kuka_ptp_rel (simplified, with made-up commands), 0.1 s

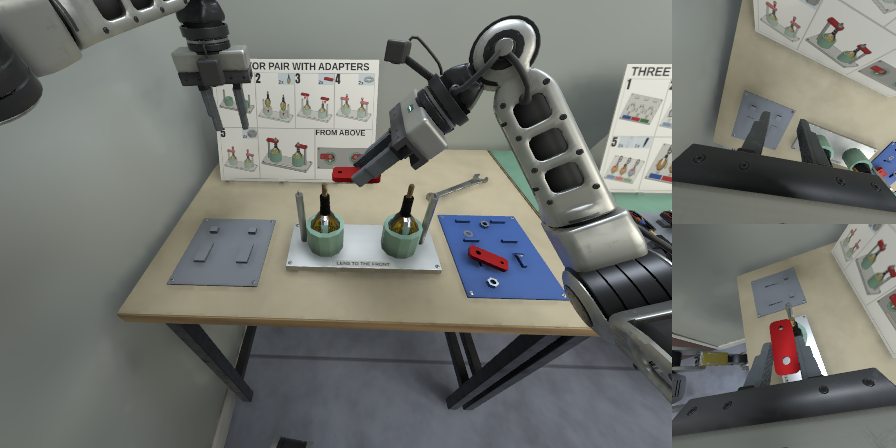R joints 61 12 -34 90 -100 97 -31, 470 23 202, -3 68 -73, 100 4 -1, 31. L joints 107 29 -100 47 102 -99 -146, 586 284 212, 0 0 -100, 29 -96 0, 39. Torso joints 345. Base. Head 8 44. Camera 121 12 422, 71 10 -70, 14 -99 0

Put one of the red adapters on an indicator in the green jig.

R: PTP_REL {A1 0.02, A2 -0.26, A3 -0.01, A4 -0.50, A5 0.49, A6 0.05, A7 -0.60}
R: GRIP(1.4)
